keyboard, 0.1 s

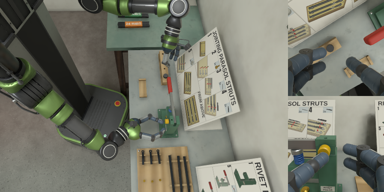R 99 766 219, 99 0 10, 10 -9 -99, 20, tips 0 -19 146, 12 18 146, -12 18 146. L 150 723 516, 16 98 -11, -55 0 -83, 28, tips 0 23 145, 12 -22 146, -12 -22 146. Base. Camera 927, 3 91 42, 100 -4 0

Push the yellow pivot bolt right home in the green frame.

L> f22 w1 i1 j2
